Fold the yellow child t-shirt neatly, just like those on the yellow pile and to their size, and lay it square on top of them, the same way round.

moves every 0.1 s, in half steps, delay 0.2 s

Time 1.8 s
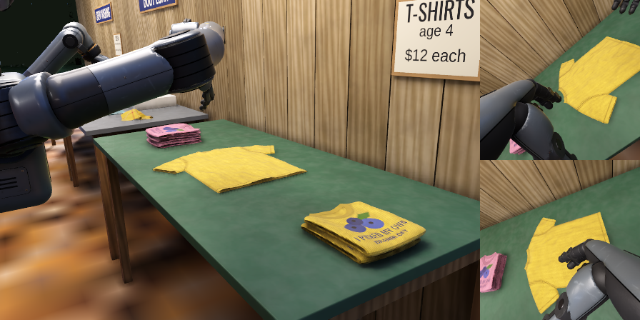C517 R456532554440545566576559528096t517487622i529606623m506607625r482607621e475506427 L392539594500600499412499452096t517513622i529394623m506393625r482393621e307550560

R488486516519548608500e508526486
R505492512515550615500e509530480
R521494508512552620500e508530482
R534488508512554627500e505522487
R541464517516554627500
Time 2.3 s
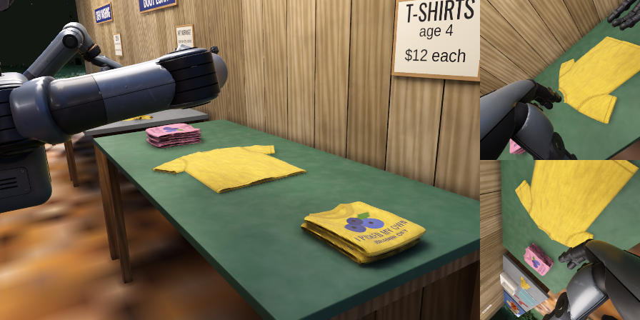C517 R453526560468478592502597524096t517487622i529606623m506607625r482607621e478513423 L392539594500600499412499452096t517513622i529394623m506393625r482393621e307550561

R542434527519552615500
R541420529522550603500e489464526
R544434523518550596500e487464530
R549458515516550592500e486466529
R553480505512554590500
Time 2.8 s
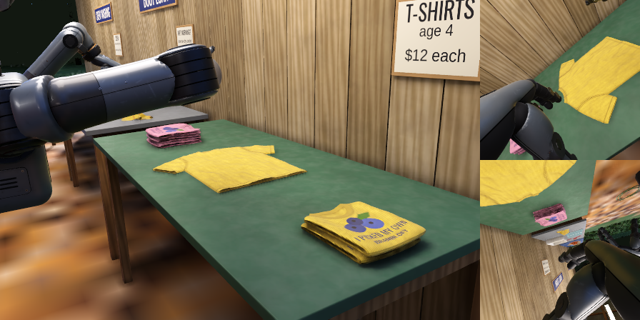C517 R467512565547470583433550555096t517487622i529606623m506607625r482607621e477512424 L392539594500600499412499452096t517513622i529394623m506393625r482393621e307549561

R549502496510556587500
R539522488506558582500e481464528
R530536476503560575500e478458526
R524546466499562569500e477460524
R522558455497564561500e475460523
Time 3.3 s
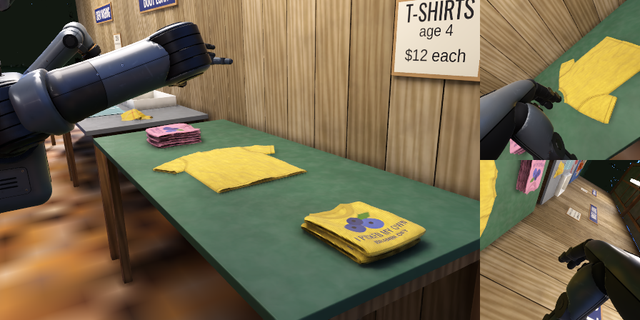C517 R482513563586522546455492589096t517487622i529606623m506607625r482607621e473503432 L392539594500600499412499452096t517513622i529394623m506393625r482393621e307549561

R525562445495566553500e472456521
R526560439495566545500e469454517
R523552432495566536500e469456517
R520540426495566529500e469458514
R515532426496564523500e470462512
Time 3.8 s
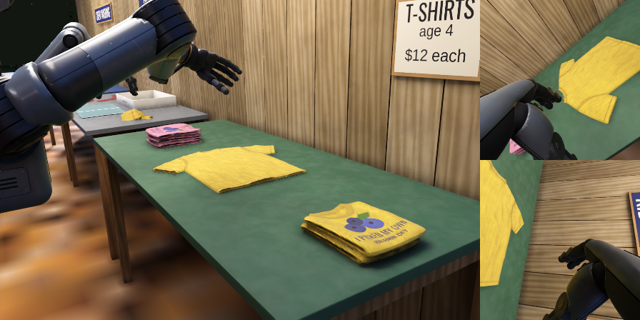C517 R488531547575566494520487597096t517487622i529606623m506607625r482607621e466492437 L392539594499600499412499452096t517513622i529394623m506393625r482393621e307550561

R510522427497562517500e470466512
R506514430497558512500e471468511
R503508435498552508500e474472508
R500504440497546505500e476476509
R496500447496542502500e477478508
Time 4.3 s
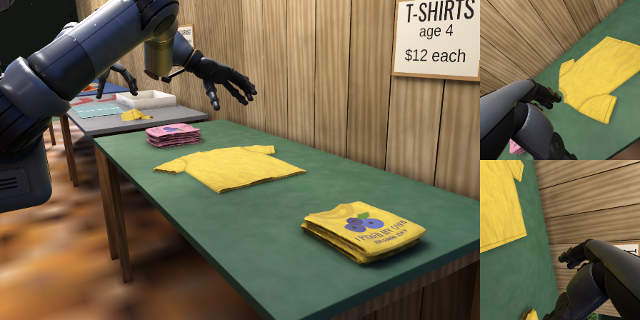C517 R491539526546577456571497570096t517487622i529606623m506607625r482607621e459482440 L392539594500600499412499452096t517513622i529394623m506393625r482393621e307550561

R497498454497536501500e480482507
R496496463497530501500e484486504
R495496472497524501500e488490505
R496496479498516499500e491492504
R498498487498510499500e495494501
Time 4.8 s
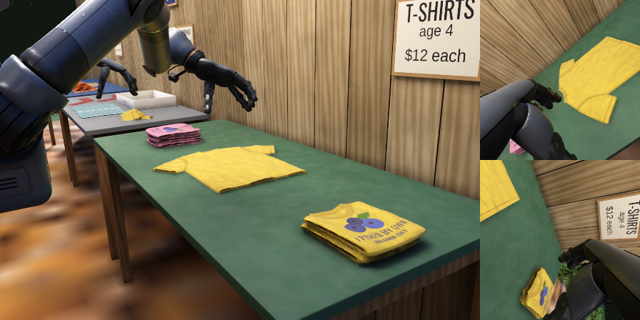C517 R489540513527577442591500542096t517487622i529606623m506607625r482607621e454477441 L392539594500600499412499452096t517513622i529394623m506393625r482393621e307550561

R500498493e497498501
hold
R500500500
hold
Lm500501500r500501500
R498502503502498501500t500502501i500499500m500499500r500498500 L503502499t500497501i500501501r500502500
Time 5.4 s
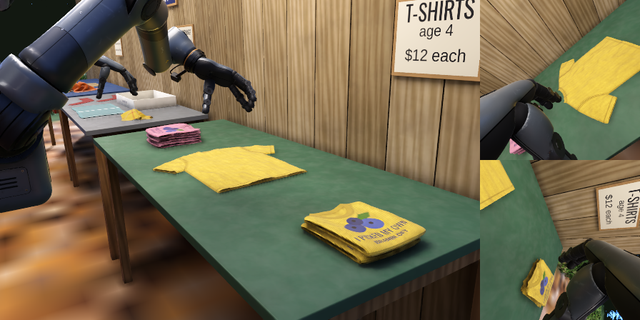C517 R489539510523576440593500536096t517487622i529606623m506607625r482607621e452476441 L392539594500600499412499452096t517513622i529394623m506393625r482393621e307550560

R496506507503494502500t500509503i500495502m500497501r500495500 L510506499t500490503i500505502m500503501r500505500
R496512511506490506500t500504501i500496501m500495500 L519512499500498500500t500496501i500504501m500504500
R494518518507488508500t500509502i499492502m500495500r500496500 L526516499t500493502i499508502m500504500r500504500
R492524521508484509500t500501500i500497500m500499499 L532522497500496500500t500500499i500503500m500501500
R490530525510480510500t500501500i500501500r500497500 L537526500t500498500r500503500
R489532526514478512500t500507501i500498500m500498500r500497500 L541532501501496498500t500492501i500503500m500503500r500503500
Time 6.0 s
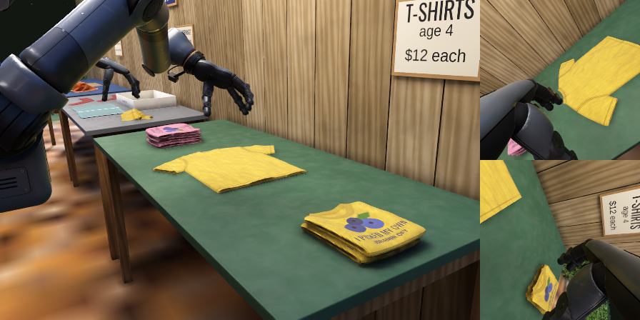C517 R488542513524579444591502542091t517494624i528600625m506602625r483602621e454477441 L396542594499600499413499451091t517506624i528400625m506397625r483399621e307549561

R488536528515476513500t500501500i500498500m500496501 L542534499501496498500t500499500i500501500m500502500
R488540528515476513500t500502499i500497499m500494500r500496500e519512483 L542538499501496498500t500499500i500503500m500504500r500504500
R489540526515474513500i500498499m500495500r500496500 L540538498501496498500t500500499m500504500
R492540526515474513500t500502500i500497500m500495500r500495500 L538540499500494500500i500503500m500504500r500505500
R492540526514474515500t500503500m500499500r500495500 L535542499500494500500t500498500i500503500m500504500
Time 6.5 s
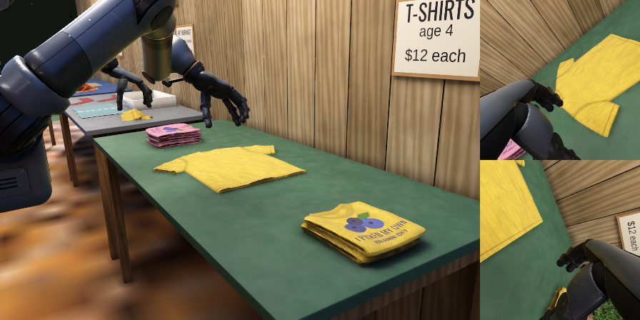C517 R485551521525588459580506560083t517498624i528596625m506598625r483597621e459480437 L406551594500600499415499448083t517502624i528404625m506400625r483403621e309546563

R493542524514476515500t500511501i500494501m500497500 L535542499503496499500t500496500i500503500m500504500r500504500
R493544519515476513500t500504500i500496500m500495500r500497500 L532542500503496499500i500503500m500505500r500503500
R492544518517474514500t500503500r500497500 L528542500501496498500t500497500i500503500m500505500r500504500
R495542516516474516500i500498499m500495500r500497500e524528479 L526544499501496498500t500497500i500503500m500505500r500504500
R495544516514474515500t500502500i500497500m500495500r500496500 L523544500501496498500t500497500i500503500m500505500r500504500
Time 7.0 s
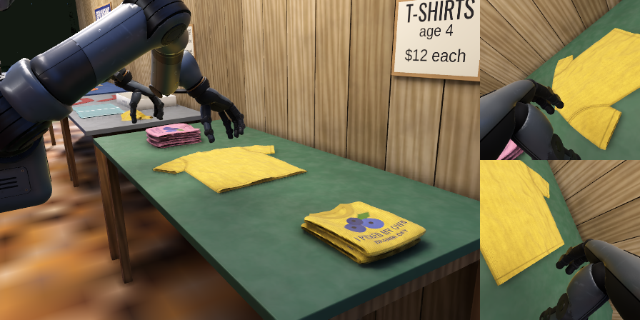C517 R482563528520595476562506578069t517506624i528590625m506592625r484591621e465487433 L416562593499600500417499444073t517497624i528409625m506407625r483409621e311543565

R496544514515476513500t500502500i500496500m500495500r500496500 L521544500500494500500t500497500i500503500m500505500r500504500e508488507
R497546512515476513500t500502500i500495500m500495500r500495500 L518546501t499497500i500503500m500505500r500504500e506490506
R500546512514478512500t500503500i500496500m500496500 L516546500501496498500t499497500i500503500m500505500r500504500
R500548512507484511500i500495500m500496500r500496500 L514548499501496498500t500497500i500504500m500505500r500504500
R498548511504488509500t499503500i500496500m500497500r500497500 L513550501t500497500r500503500
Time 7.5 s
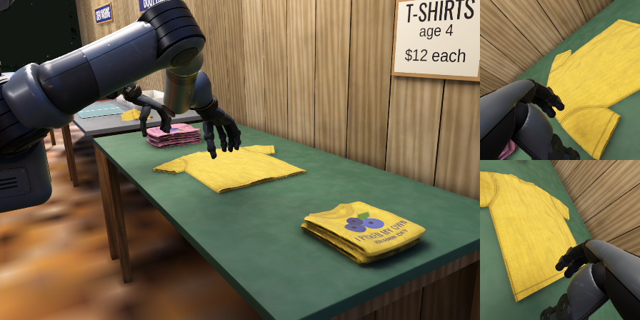C517 R481575533511599493541502591061t517508624i527585625m506585625r484585621e472496427 L422574593499600500420499441063t517493624i527413625m506415625r484415621e313540567

R498546511503490506500t499503500i500495500m500496500r500496500 L511548502500498500500t500497500i500504500m500504500r500504500
R499544509503492506500t500503500m500496500r500496500 L509548501500496500500t500496500i500504500m500503500r500504500
R499540506503494506500t500503500i500496500m500495500r500496500e504522509 L507542500t500496500i500504500m500504500r500505500
R501534503501496505500t500504500i500496500r500496500 L504536500t500496500i500505500m500504500
R501526503501496503500t500504500i500495500m500496500r500496500 L503528499500498500500t500496500i500505500m500505500r500504500
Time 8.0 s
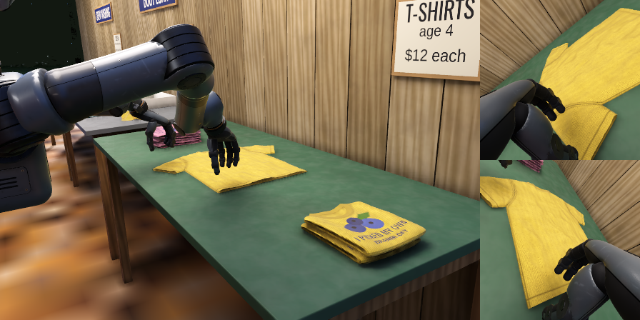C517 R480588536503600499529500596051t517512624i526578625m506579625r485579621e475506429 L425588593500600500421500438052t517489624i527419625m506421625r485421621e316543568

R499520502501496503500t500504500 L501522498t500496500i500505500
R500512500t500505500 L500512500t500496500
Rt500505499i500497499m500498499 Lt500497499i500503499
Rt501510498i500495499m500497499 Lt500492499i500505499m500502499
Rt500501500i500501500m500501500 Lt500498500i500501500m500500499
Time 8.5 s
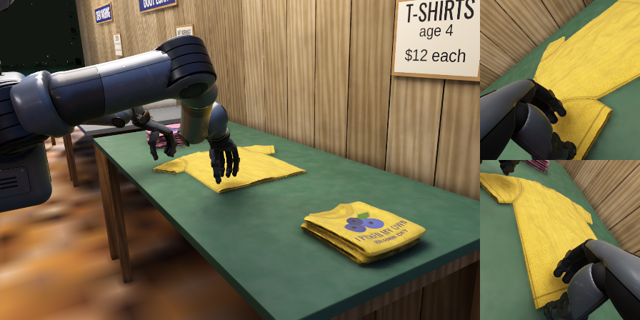C517 R480595537500600500526500597039t517518624i526573625m506573625r485574621e475509430 L426595593499600500422500437040t517483624i526426625m506427625r485426621e317546567

Rm500501501 Li500499500m500499500
R499504502 L501504498
R498510503 L499510497
R498516503 L498516496499500497500
R497520505 L498520496
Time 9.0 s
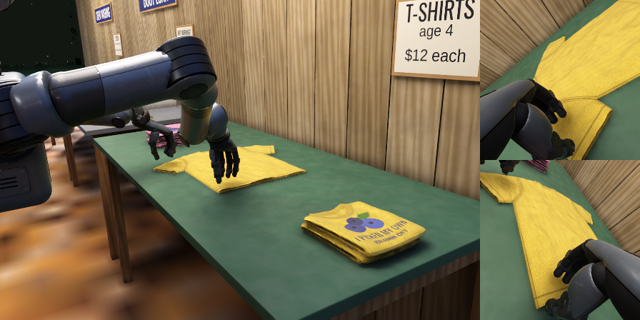C517 R480595537500600500526500597036t517521624i526573624m506573625r485574621e475510430 L426595593499600500422500437035t517479624i526428624m506427624r485427621e317546567

R497522505 L498520496
R499518506 L498518496
R499512502 L499512497
hold
R500500500 L498502499
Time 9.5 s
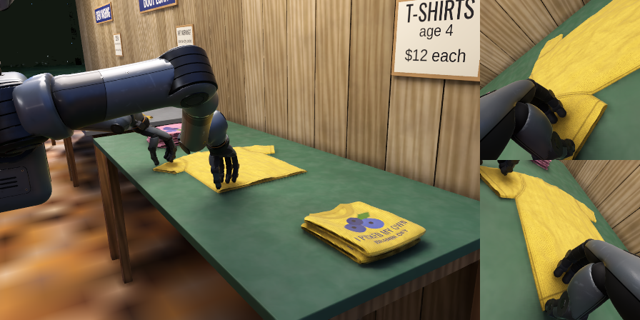C517 R480600538500600500526500597036t517521624i526573625m506573625r485574621e475514432 L425600592501600500422500437036t517479624i526428624m506427625r485427621e316549566

L498500499
hold
R500502500 L500500500
R500504500 L500504500
R500504500 L500506500
